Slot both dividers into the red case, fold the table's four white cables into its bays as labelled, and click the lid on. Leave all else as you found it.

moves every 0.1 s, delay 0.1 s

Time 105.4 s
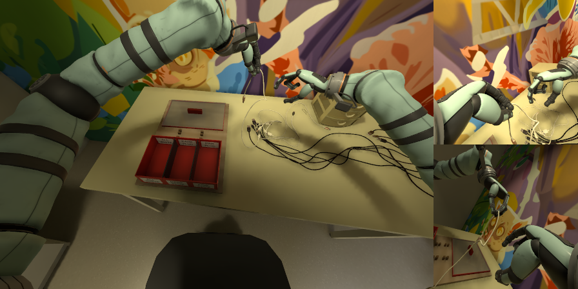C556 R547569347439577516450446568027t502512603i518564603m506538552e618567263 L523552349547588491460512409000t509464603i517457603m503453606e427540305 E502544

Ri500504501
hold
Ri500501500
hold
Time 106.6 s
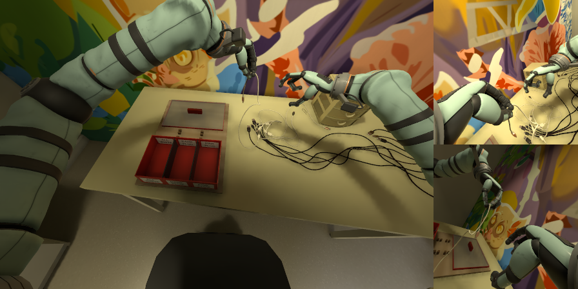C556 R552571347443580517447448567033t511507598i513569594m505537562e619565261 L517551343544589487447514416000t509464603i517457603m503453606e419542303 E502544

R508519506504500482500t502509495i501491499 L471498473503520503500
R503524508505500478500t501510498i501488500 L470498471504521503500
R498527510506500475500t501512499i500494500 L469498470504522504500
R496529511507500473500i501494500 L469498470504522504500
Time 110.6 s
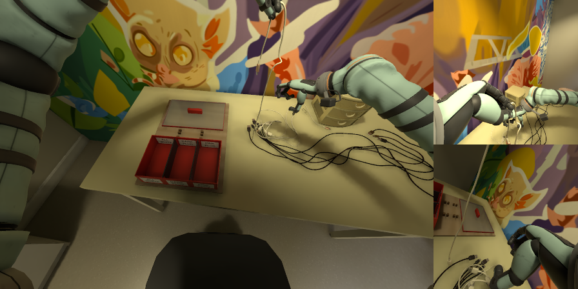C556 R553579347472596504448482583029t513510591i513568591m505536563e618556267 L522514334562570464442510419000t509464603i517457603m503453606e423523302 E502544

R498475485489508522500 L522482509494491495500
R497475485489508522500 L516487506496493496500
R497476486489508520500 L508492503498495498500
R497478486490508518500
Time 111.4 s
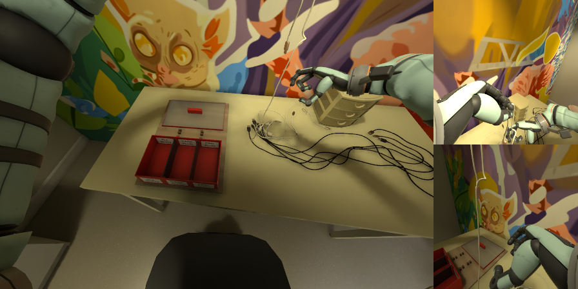C556 R550560336424565491479488597029t513510591i513568591m505536563e625551256 L534506339572562467455505411000t509464603i517457603m503453606e433517303 E502544

hold
hold
hold
hold
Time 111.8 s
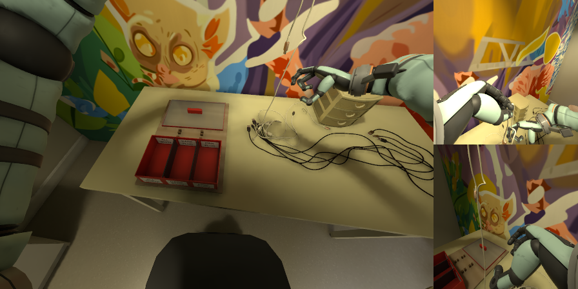C556 R550559336423563491480489597029t513510591i513568591m505536563e625551255 L534506339572562467455505411000t509464603i517457603m503453606e433517303 E502544

hold
R498499499 L498498498
hold
hold
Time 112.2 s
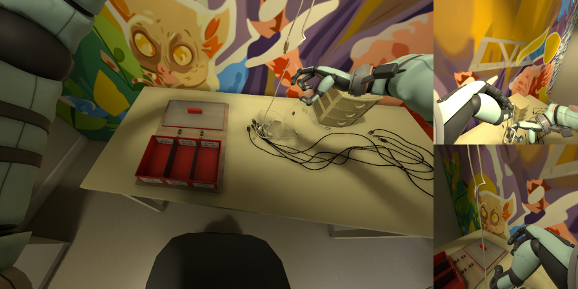C556 R549559336423563491480489597029t513510591i513568591m505536563e625551255 L533506339572562467455505411000t509464603i517457603m503453606e433517303 E502544

hold
hold
hold
hold
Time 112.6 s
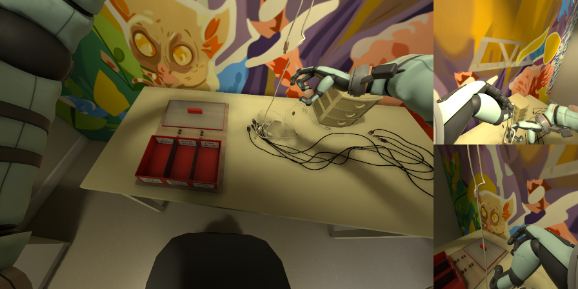C556 R549559336423563491480489597029t513510591i513568591m505536563e625551256 L533506339572562467455505411000t509464603i517457603m503453606e433517303 E502544

hold
hold
hold
hold
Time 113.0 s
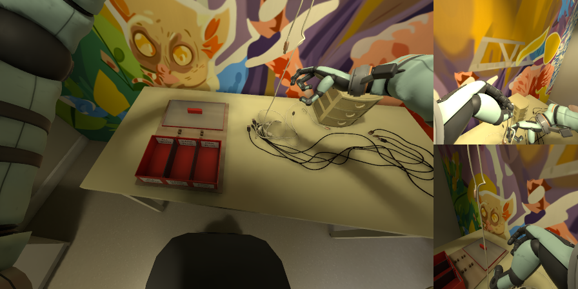C556 R549559336423563491480489597029t513510591i513568591m505536563e625551256 L533506339572562467455505411000t509464603i517457603m503453606e433517303 E502544

hold
hold
hold
hold
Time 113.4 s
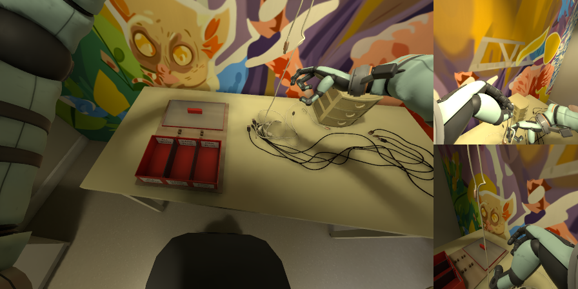C556 R549559336423563491480489597029t513510591i513568591m505536563e625551256 L533506339572562467455505411000t509464603i517457603m503453606e433517303 E502544

hold
hold
hold
hold
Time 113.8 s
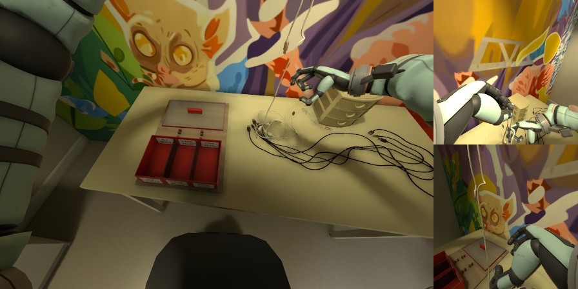C556 R549559336423563491480489597029t513510591i513568591m505536563e625551256 L533506339572562467455505411000t509464603i517457603m503453606e433517303 E502544

hold
R490492500t500502499i500498500
R481487501t501506499i500495500
R474488500
R470492498t501504500i501496500
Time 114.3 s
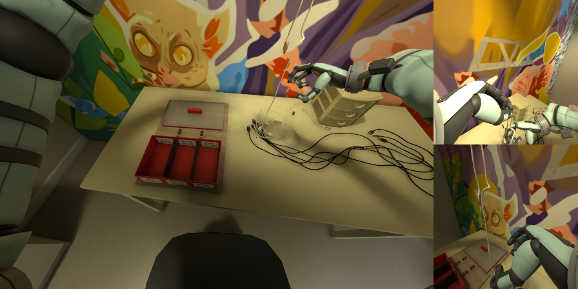C556 R545557336423563491480489597026t513512590i513566591m505536563e624550258 L533506339572562467455505411000t509464603i517457603m503453606e433517303 E502544

R473495497
R478497497t500499500i501498499
R487498497t500505499i501492498m500500498
Rt500501500i499500500m500501500
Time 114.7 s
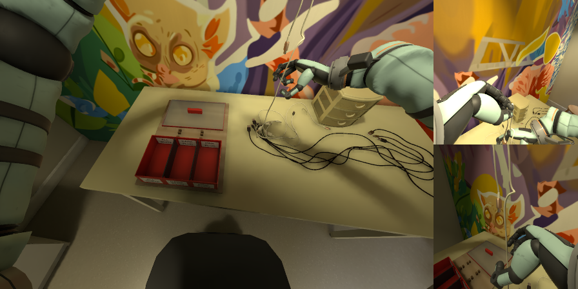C556 R534555336423564491479489597021t514516590i514562591m505536563e621549264 L533506339572562467455505411000t509464603i517457603m503453606e433517303 E502544

Rt500504499i500494499m500500499
Rt500499500i499504501m500500501
hold
Rt500498501
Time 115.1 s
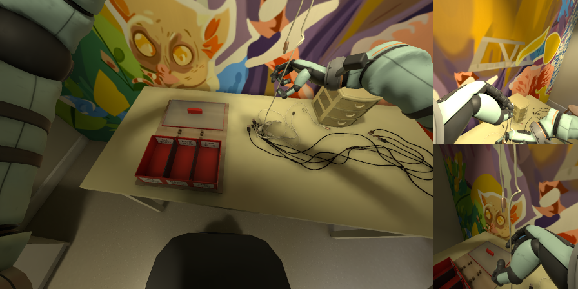C556 R533555336423563491480489597015t514519590i514558590m505537562e621549265 L533506339572562467455505411000t509464603i517457603m503453606e433516303 E502544

Rt500502501i500497501
R497498499t501504500
R496498499t501505500i501495500
Ri501495500
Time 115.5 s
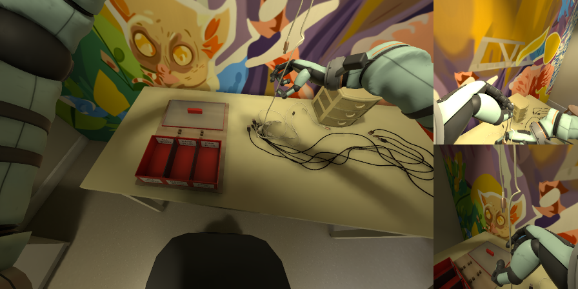C556 R533555336423563491480489597014t514520590i514558592m505537562e621549265 L533506339572562467455505411000t509464603i517457603m503453606e433517303 E502544

Ri501495500
R499499498t500502500i500495500
Rt500502500i500495500
Rt500503500i500495500
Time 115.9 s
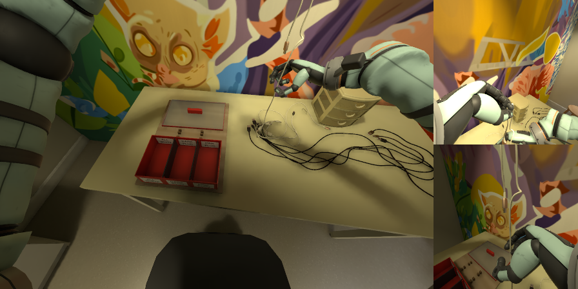C556 R533555335423563491480489597008t514523591i515553592m505537562e621549265 L533506339572562467455505411000t509464603i517457603m503453606e433517303 E502544

Rt500503500i501495500
Rt500503500i501494500
Rt500503500i501494500
Rt500503500i500495499
